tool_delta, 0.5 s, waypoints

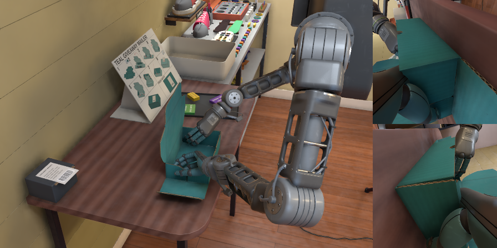R 10 882 1271, -66 73 17, -33 -8 -94, 16, tips 13 31 124, 21 64 125, 4 60 125, -12 59 122. L -38 864 1056, -88 46 12, -16 -5 -99, 0, tips 11 -39 124, 20 -52 125, 4 -52 124, -13 -52 122. Base. Camera 1741, -1 54 84, 100 2 0

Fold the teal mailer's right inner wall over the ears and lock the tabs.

R497503500497492496484t502505499i500500500m500500500r500499500 L503502499500499500500t506476490i500513495m500505497r501504498 B500500500
